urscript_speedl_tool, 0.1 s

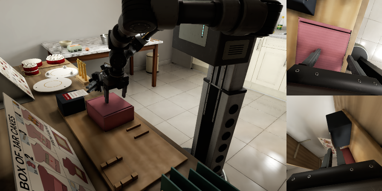R -294 441 919, -35 6 -93, 6 100 4, 14. L -130 426 795, -11 98 13, 78 1 63, 85. Base. Camera 528, 1 46 89, 100 -1 0

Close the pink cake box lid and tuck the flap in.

speedl(in_tool([0.000, 0.000, 0.000, 0.00, 0.00, 0.00]), a=5) # right
rq_move(222) # right
speedl(in_tool([-0.001, 0.001, 0.007, 0.00, 0.00, 0.00]), a=5) # left
rq_move(58) # left
set_base([0.000, 0.000, 0.00])
